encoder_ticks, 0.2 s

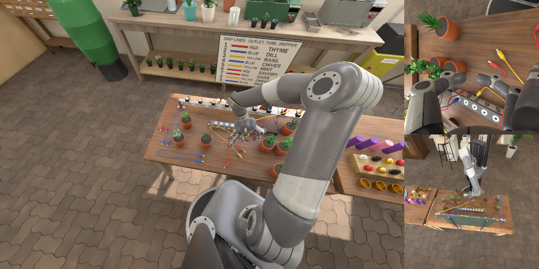R joints -12 44 32 108 -73 85 -66, 465 165 132, -2 -56 -83, -44 75 -50, 21, tips 0 -23 158, 30 125 157, 0 21 160, -30 131 151. Torso joints 747. Base. Head 35 61. Camera -6 195 859, 40 28 -87, 57 -82 0
1910,2549,2415,3276,1212,3015,1294,21,0,-23,158,30,125,157,0,21,160,-30,131,151,747,0,0,2048,2447,2740

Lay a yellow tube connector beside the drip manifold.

1892,2540,2386,3276,1175,3016,1339,21,0,-24,158,30,125,157,0,21,160,-30,134,143,747,0,0,2048,2447,2740
